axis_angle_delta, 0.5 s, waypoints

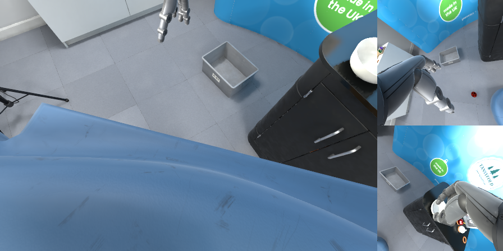R 528 -202 1297, -17 -8 -98, 88 -45 -12, 11, tips 16 27 123, 25 65 125, 6 44 75, -13 40 67. L 501 169 1057, -20 6 -98, -94 26 21, 96, tips 17 13 122, 29 -105 124, 6 -107 125, -18 -107 121. Head 15 69. Camera 86 15 1442, 35 9 -93, 26 -97 0

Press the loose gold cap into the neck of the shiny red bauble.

right position: 0.0 0.0 0.0; gripper: 1.2; thumb: 0.0 0.0 0.0; index: 0.0 0.1 -0.1; middle: 0.0 0.0 0.0; ring: 0.0 0.0 -0.1
left position: -0.6 0.4 -5.9; thumb: 0.0 0.0 0.0; index: 0.0 -0.1 0.0; middle: 0.0 0.0 0.0; ring: 0.0 0.0 0.0
head: -0.1 -0.1
